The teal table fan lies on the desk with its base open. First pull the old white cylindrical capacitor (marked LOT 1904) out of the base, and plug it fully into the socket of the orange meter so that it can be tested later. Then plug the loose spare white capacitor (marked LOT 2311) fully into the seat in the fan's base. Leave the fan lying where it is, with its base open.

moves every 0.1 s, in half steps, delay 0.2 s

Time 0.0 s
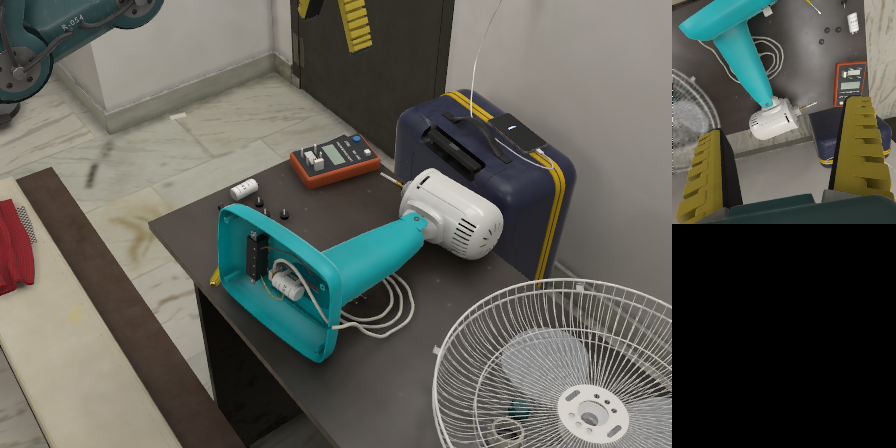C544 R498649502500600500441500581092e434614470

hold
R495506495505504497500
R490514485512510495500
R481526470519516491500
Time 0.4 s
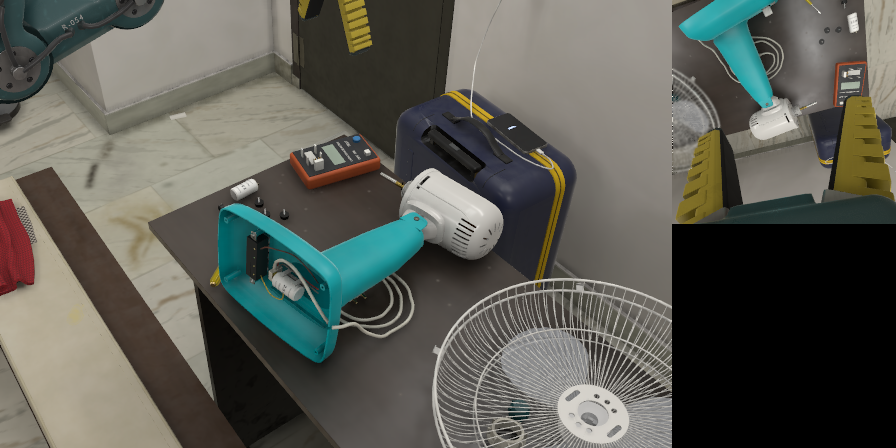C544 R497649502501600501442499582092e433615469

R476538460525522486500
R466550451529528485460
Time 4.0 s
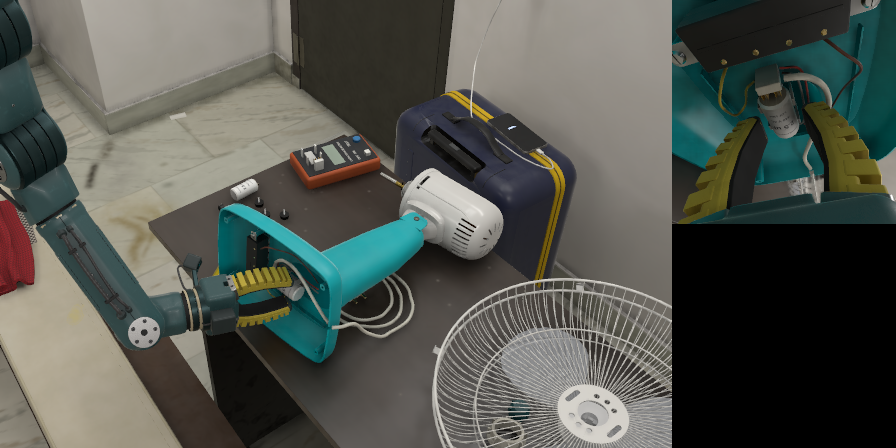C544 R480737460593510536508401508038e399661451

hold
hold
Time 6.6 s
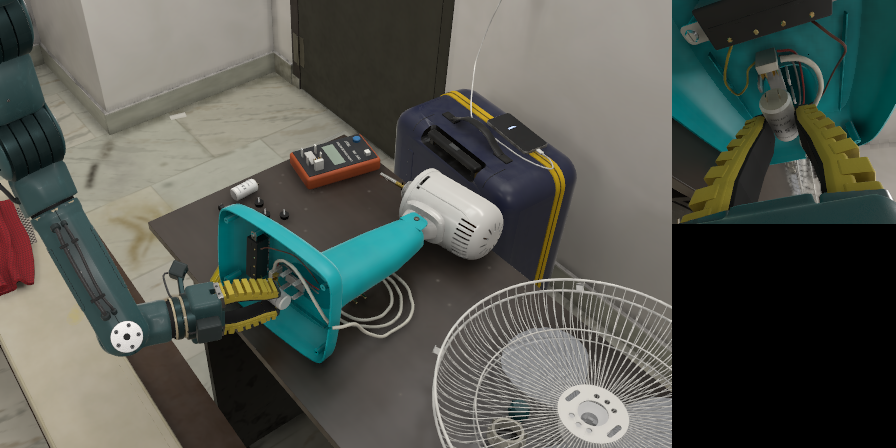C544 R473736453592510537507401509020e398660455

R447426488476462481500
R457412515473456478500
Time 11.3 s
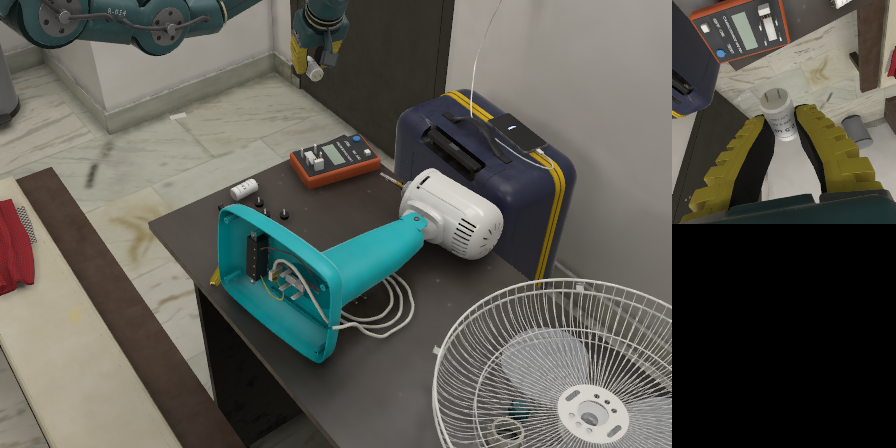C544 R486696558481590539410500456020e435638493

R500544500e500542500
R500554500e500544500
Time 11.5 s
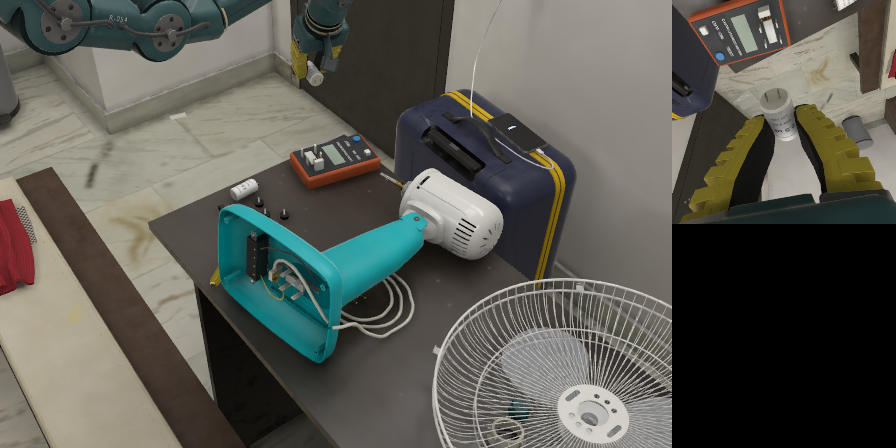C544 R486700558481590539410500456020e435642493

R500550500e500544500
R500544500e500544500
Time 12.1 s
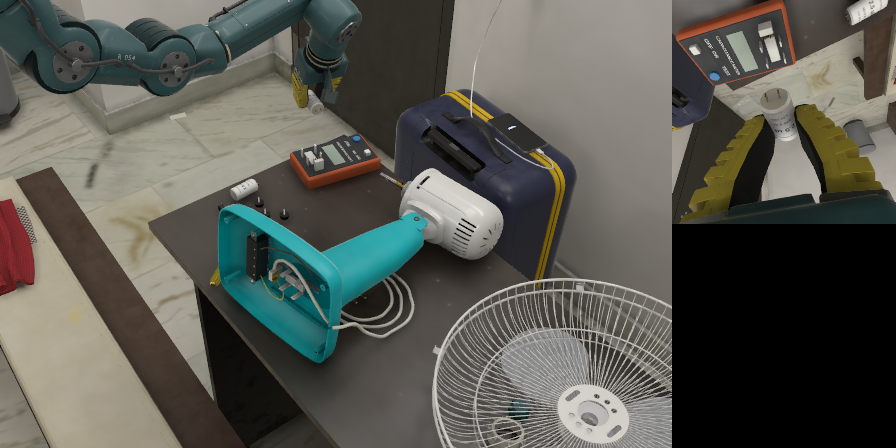C544 R486716558481590539410500456020e435656493

R500538500e500540500
R500538500e500542500
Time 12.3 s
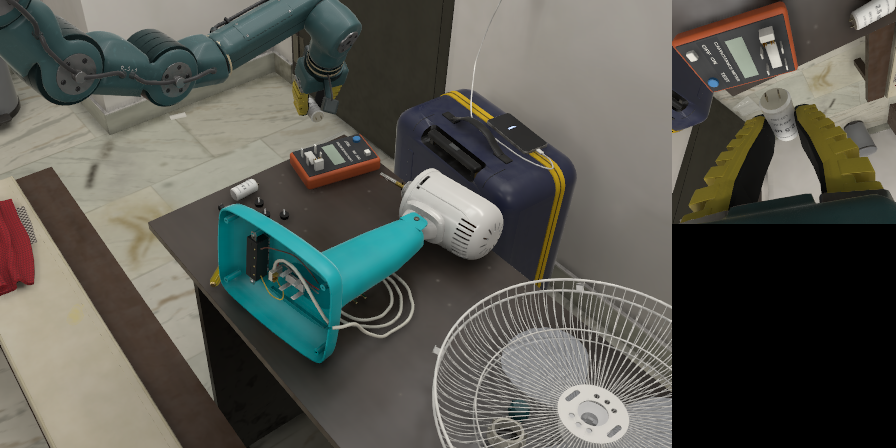C544 R486720558481590539410500456020e435660493

R500540500e500542500
R500542500e500542500
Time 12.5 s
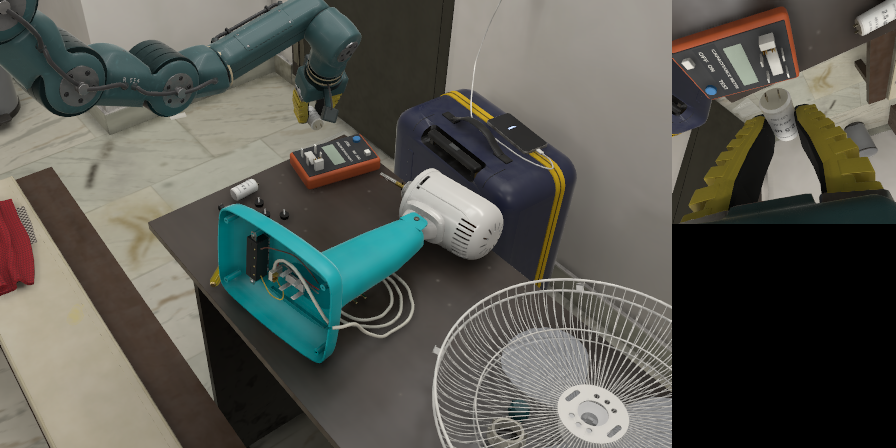C544 R486724558481590539410500456020e435665493

R500536500e500542500
R500528500e498540499
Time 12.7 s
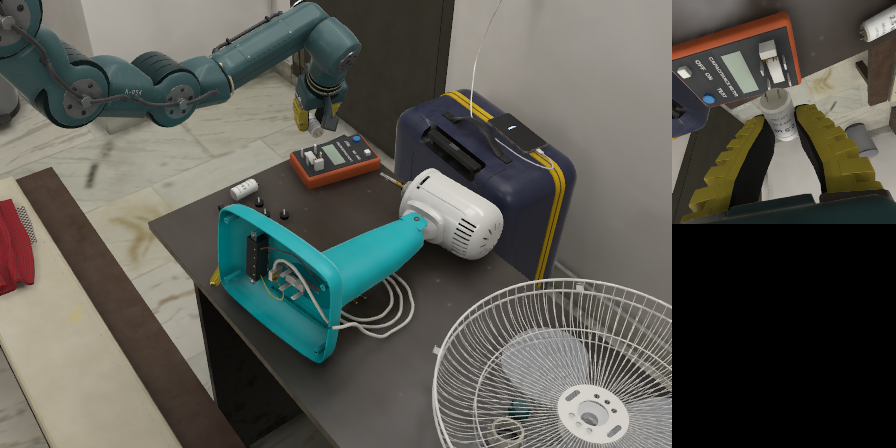C544 R486729558481590539410500456020e435669493

R500516500e500526500
hold
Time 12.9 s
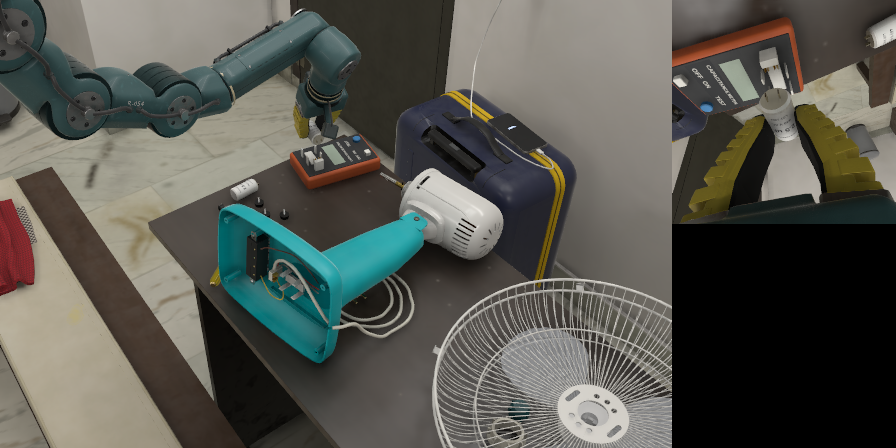C544 R486732558481590539410500456020e435674493

hold
hold
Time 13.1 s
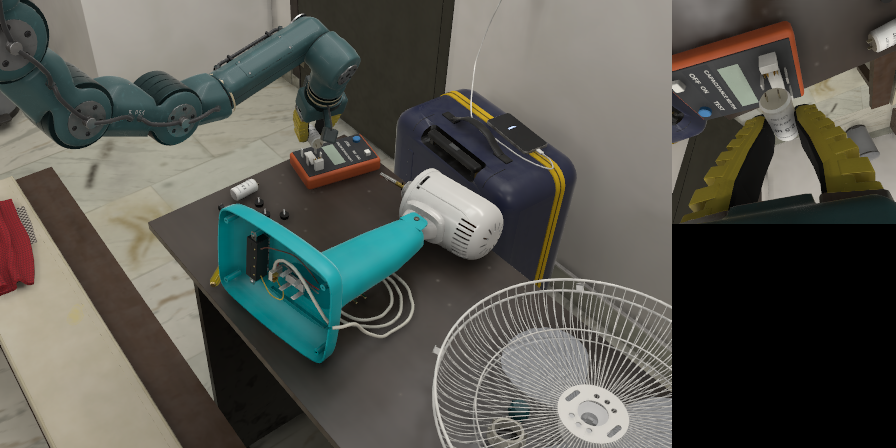C544 R486733558481590539410500456020e435675493

hold
hold
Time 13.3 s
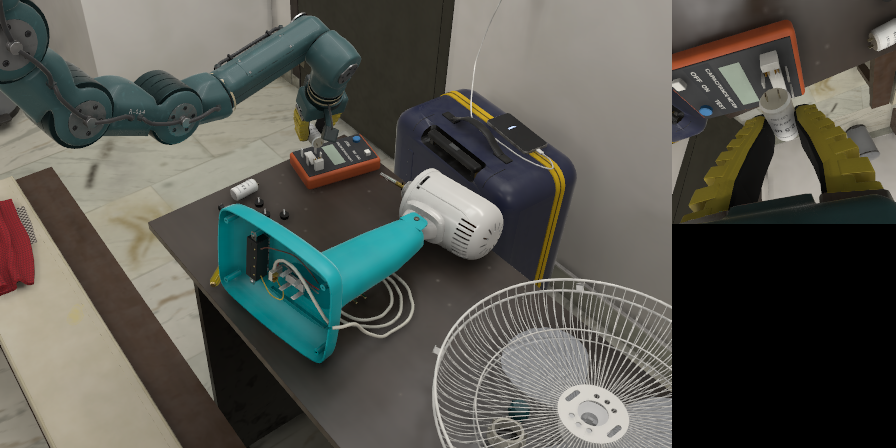C544 R486733558481590539410500456020e435675493

R499510504
R495522509499500502500
R494526515499500504500
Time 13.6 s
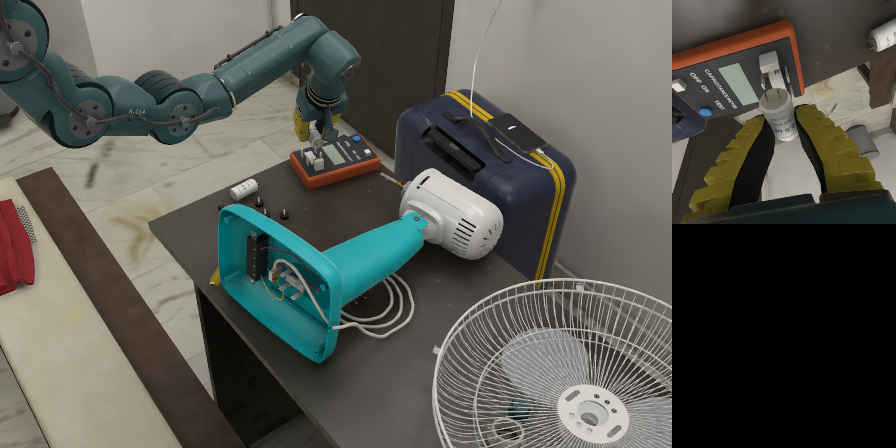C544 R486733558481590539410500456020e435675494

R493524517497500503500
R496520514
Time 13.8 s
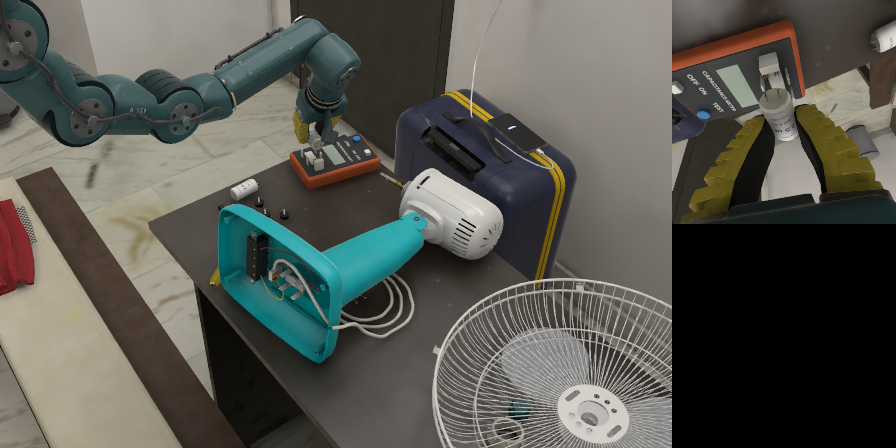C544 R486736559480590538410498456020e436674495

R498520508499500502500
R499518502
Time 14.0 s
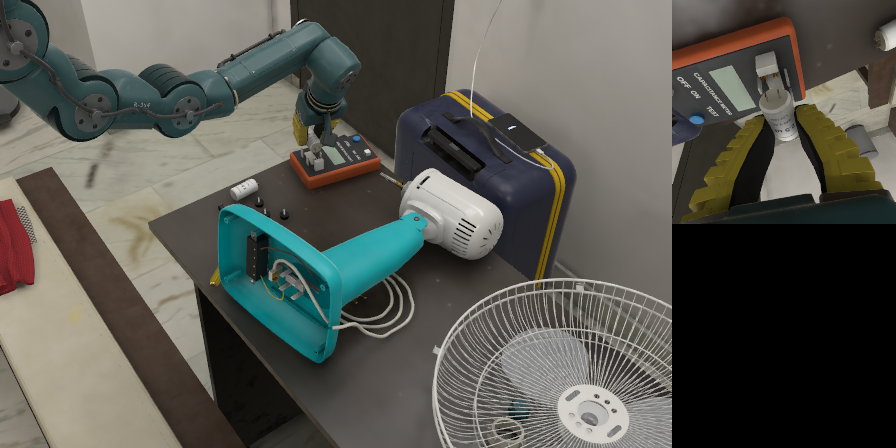C544 R485738561478590537410497456020e437672497

R502516501
R501514498
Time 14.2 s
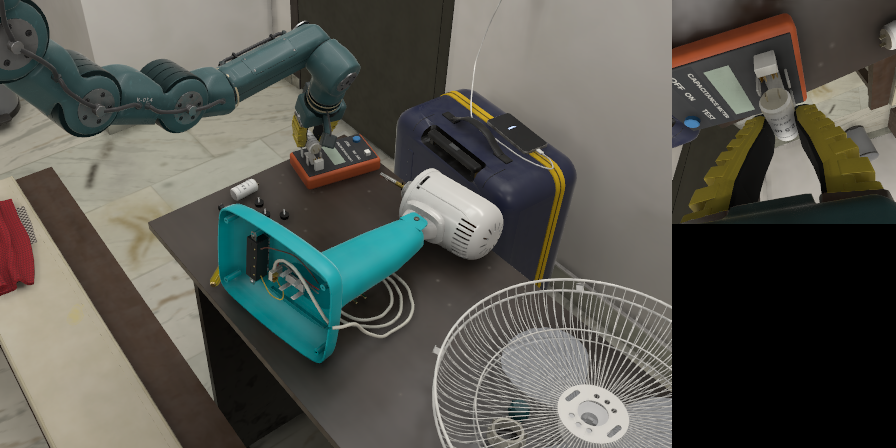C544 R485740562478590537410496456020e438672498

R502514494
R504510495
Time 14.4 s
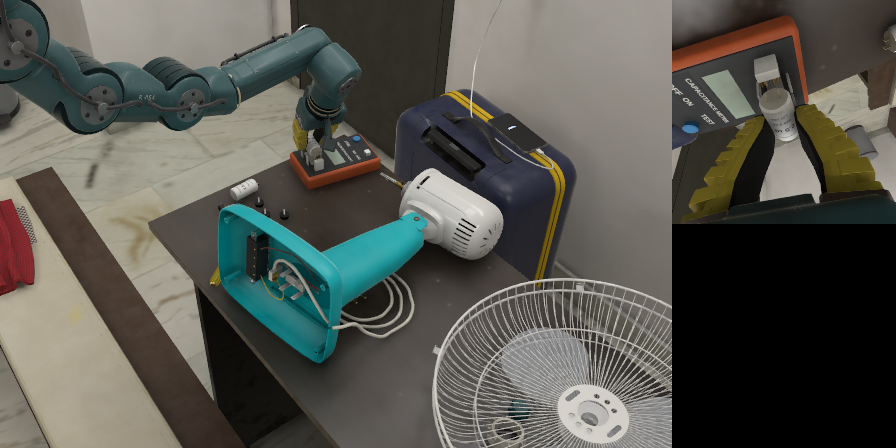C544 R485742562478590537410496456020e438672498

R503508497
hold
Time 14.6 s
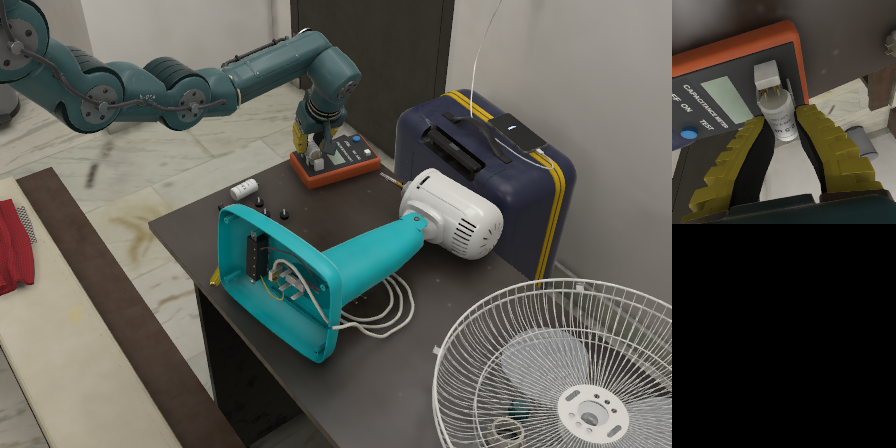C544 R485743561478590537410496456020e438672498

hold
hold
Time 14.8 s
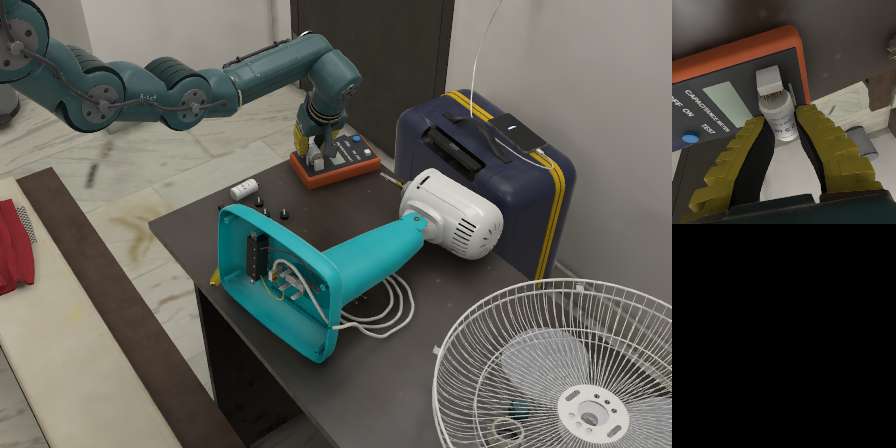C544 R485744561478590537410496456020e438672498

R498508499
R497516497
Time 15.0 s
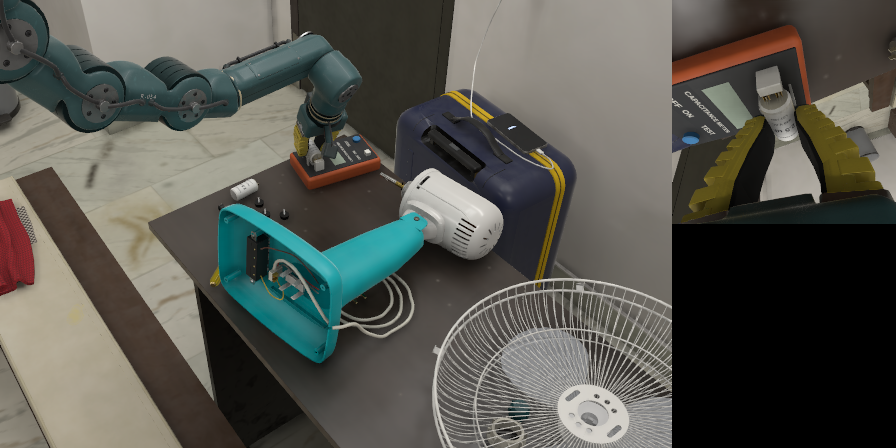C544 R486744561478590537410496456020e438672498

R493522494
R492530490
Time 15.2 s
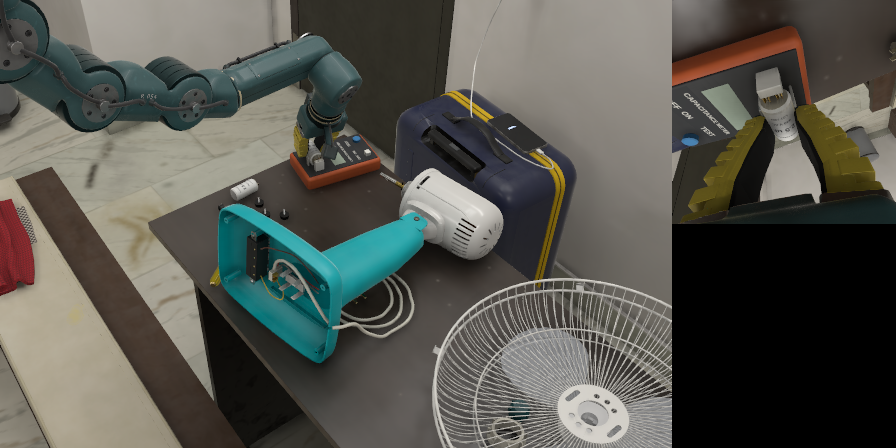C544 R485745561478590538410496456020e438672498

R489538487
R488542484
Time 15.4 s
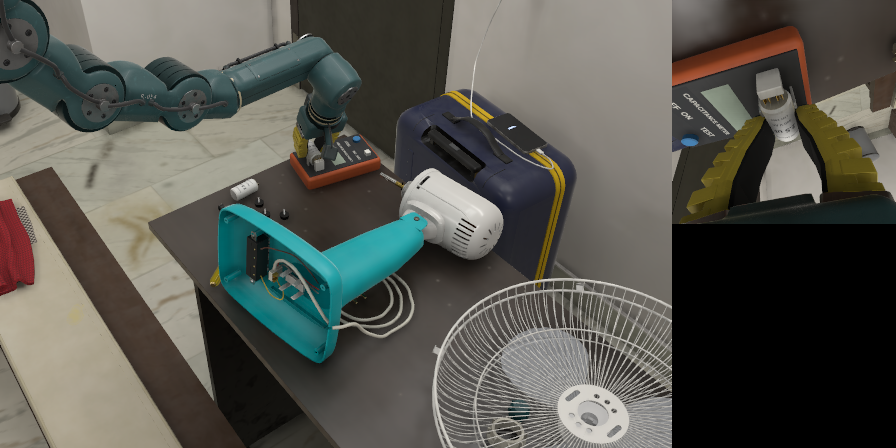C544 R485745561478590538410497456021e438672497

R488542484
R488540484
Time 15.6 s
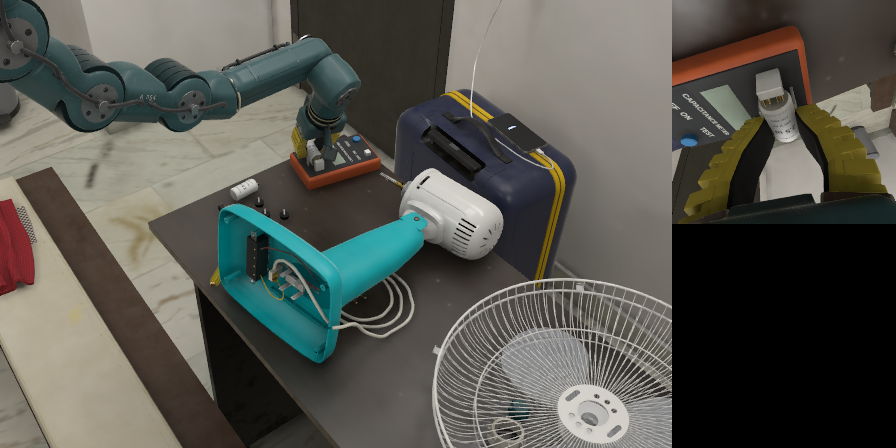C544 R485745561479590539410498456023e438672497

R491526487
R494512490
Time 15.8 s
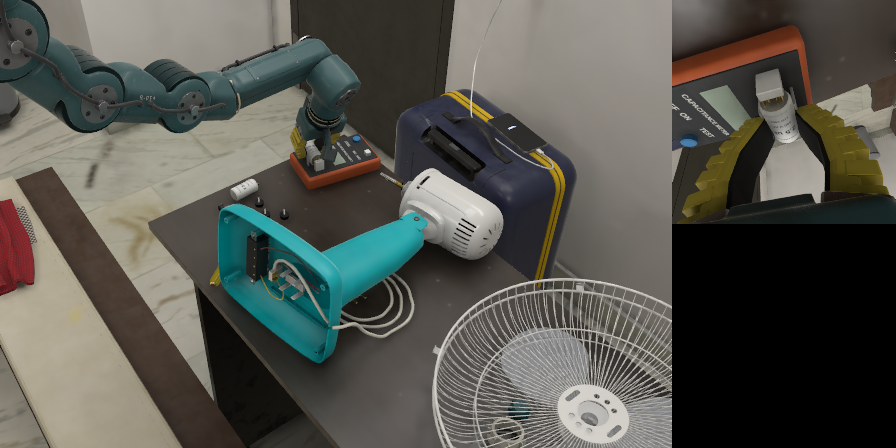C544 R485746561479590539410498456024e438673497

R497502495
R499494498
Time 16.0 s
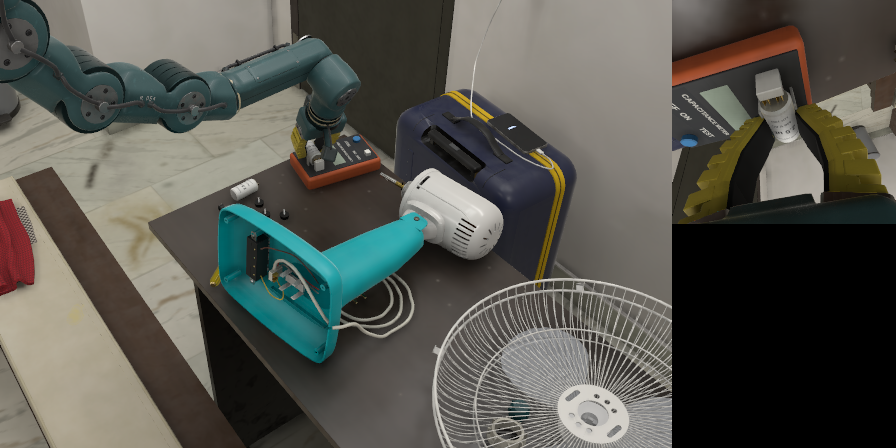C544 R485745561478590538410497456022e438672497

R499492498
hold
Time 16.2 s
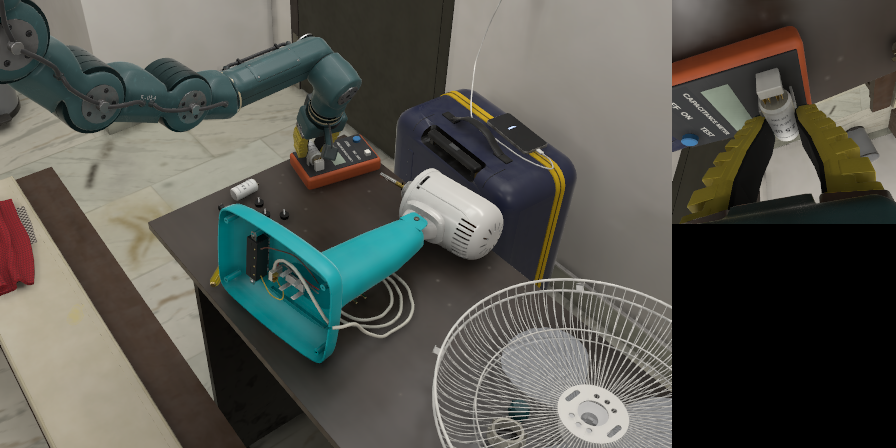C544 R485745561478590537410496456020e438672498

R501496502
hold
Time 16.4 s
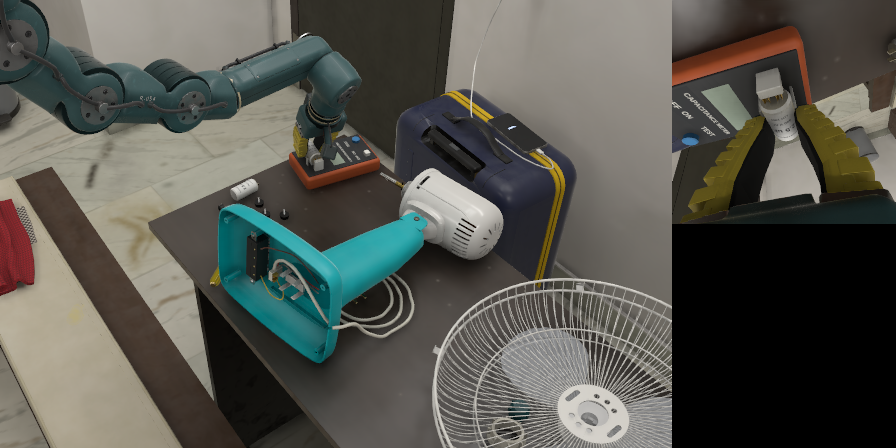C544 R485744561478590537410496456019e438672497

hold
hold
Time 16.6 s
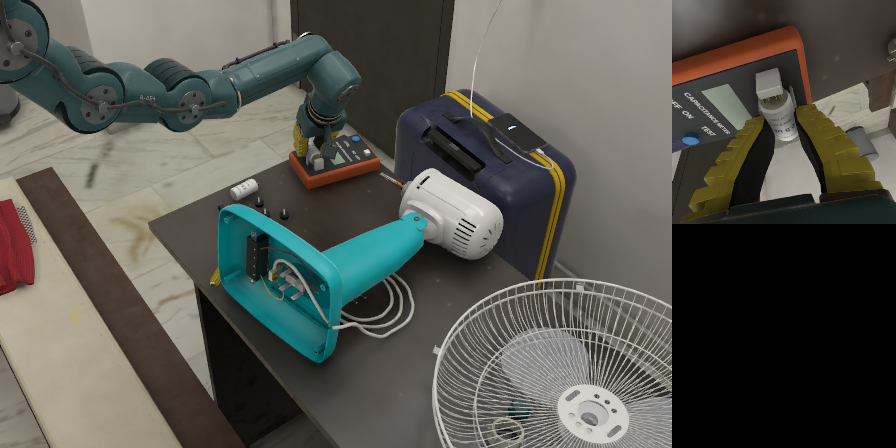C544 R485744561478590537410496456019e438672498

R502504501
R499506502500500500525
R499504502
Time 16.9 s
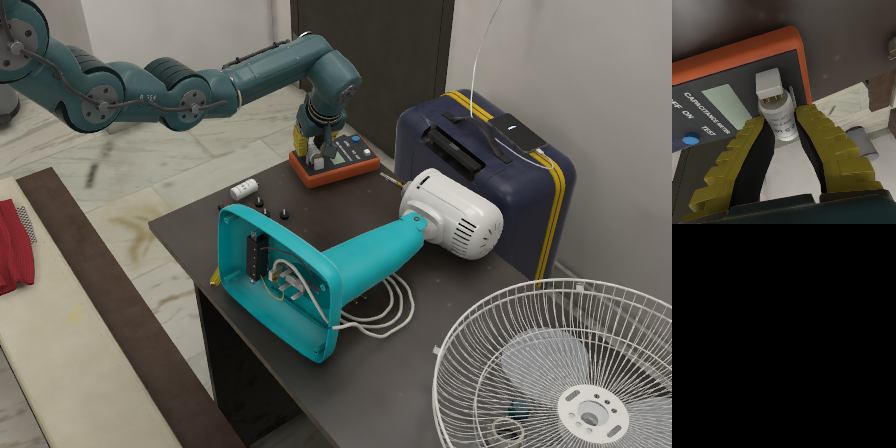C544 R485744561478590537410496456019e438672498

hold
hold
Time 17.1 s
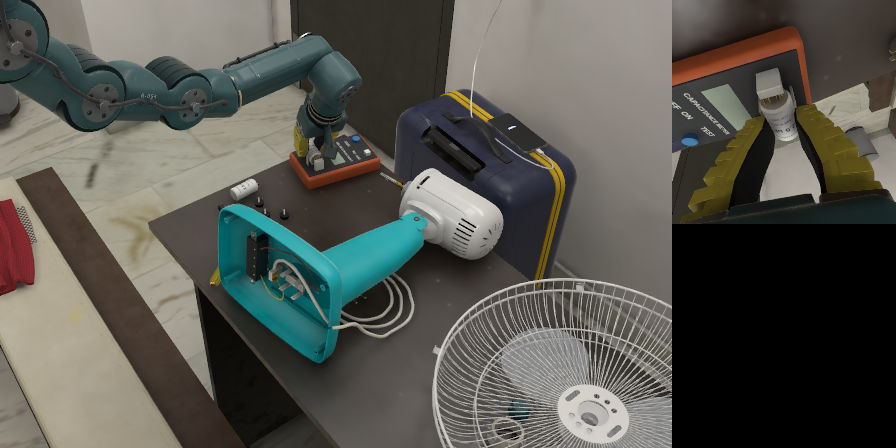C544 R485745561478590537410496456024e439671498

hold
hold
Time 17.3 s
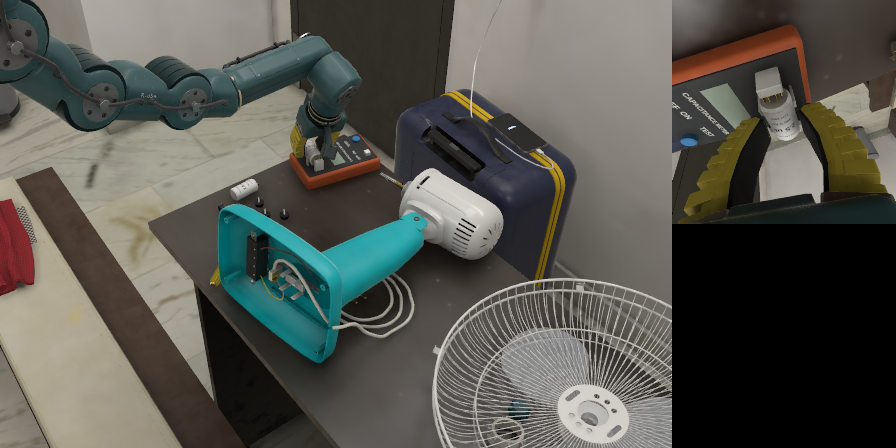C544 R485745561478590537410496456037e439671498

R500502500
hold
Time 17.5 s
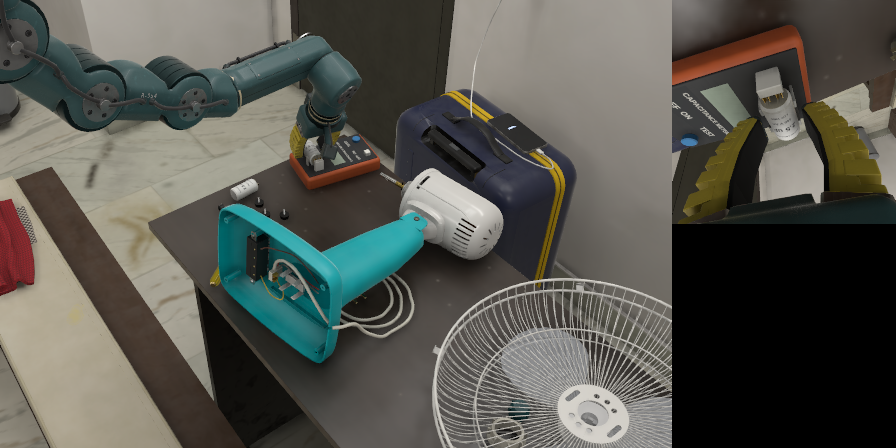C544 R485745561478590537410496456038e439671498

hold
hold
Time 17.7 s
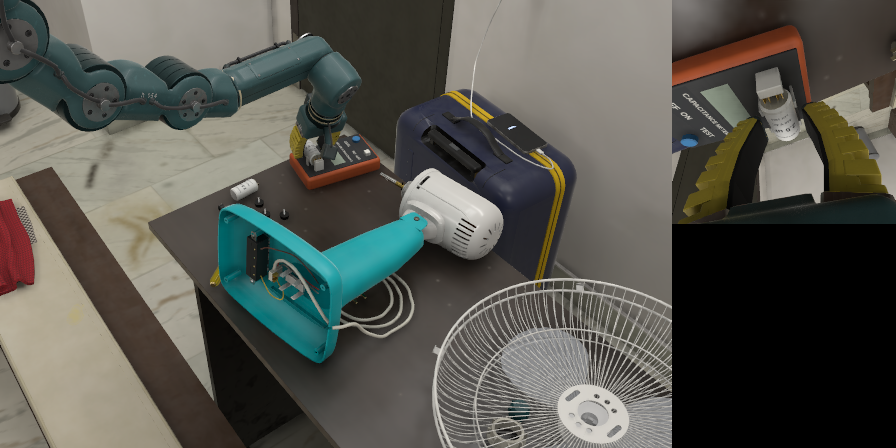C544 R485745561478590537410496456038e439671498

R500482500
R500462500500496500500
R495450496500482500500
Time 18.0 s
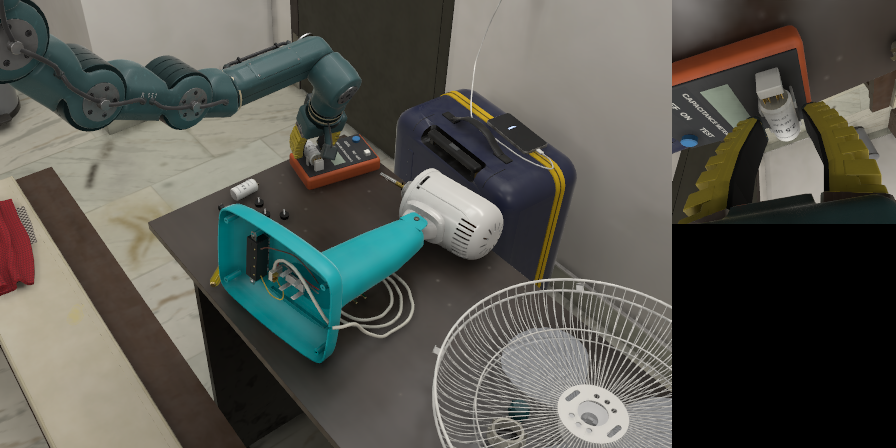C544 R485745561478590537410496456038e438672498

R486444492499466498500
R468442481499454498500
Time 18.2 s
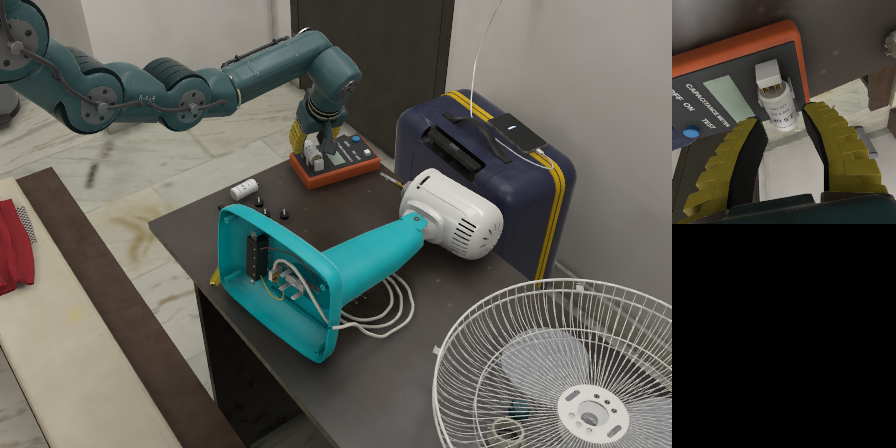C544 R485740561477590537412496454038e438671497

R448446471499446498500
R433464463499442498500
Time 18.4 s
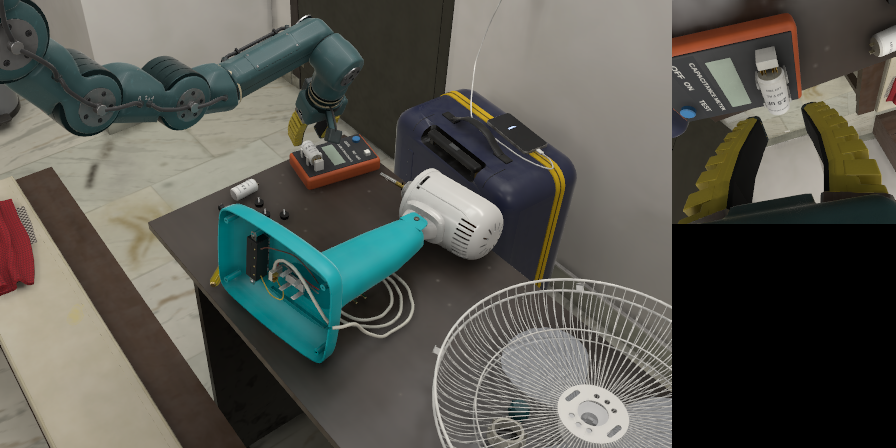C544 R483733560473591533419498441038e437671497

R426482461498442499500
R430502462499442502500
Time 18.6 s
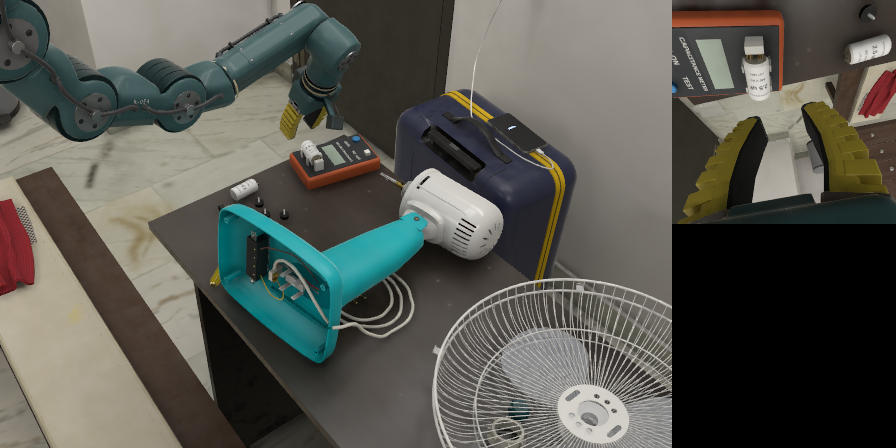C544 R477728556469591527433499426038e433673495

R441516467499442502500
R455526473500444500500
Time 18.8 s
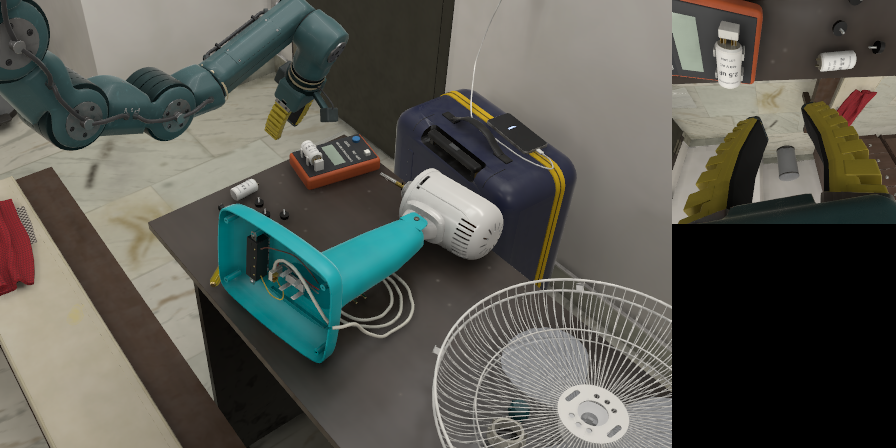C544 R469726552465591520450499414038e430676494

R464530480500444500500
R471530484499442502500
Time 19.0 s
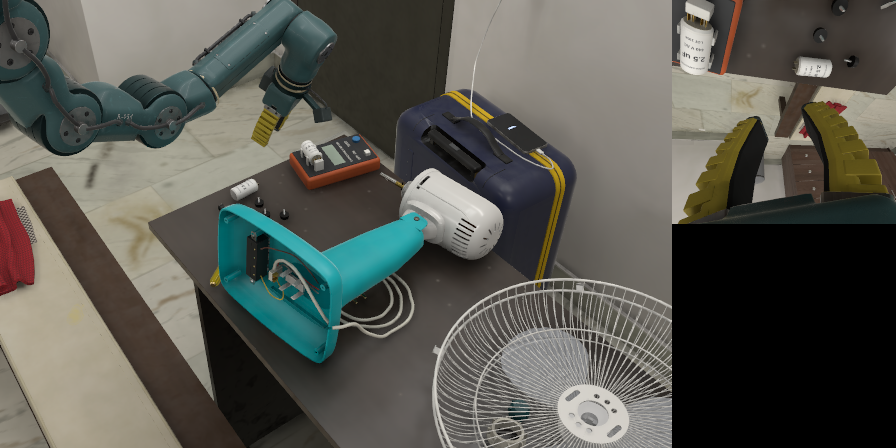C544 R464728549461591512469499405038e428677493

R480526488501444502500
R486524492499444502500
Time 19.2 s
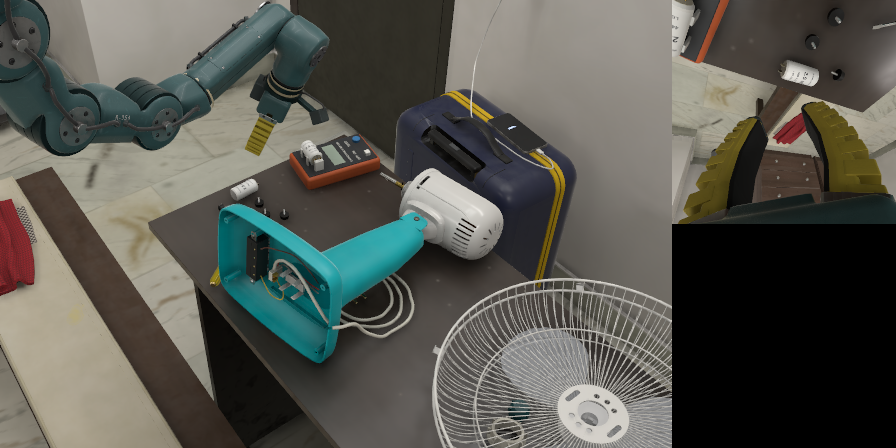C544 R460732546460591504490499401038e427678495

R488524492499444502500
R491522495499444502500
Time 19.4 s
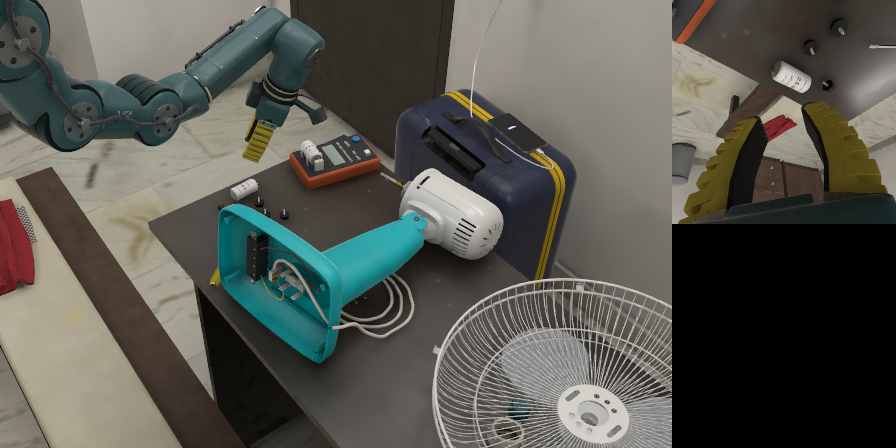C544 R458735545459591495511500401038e427677498

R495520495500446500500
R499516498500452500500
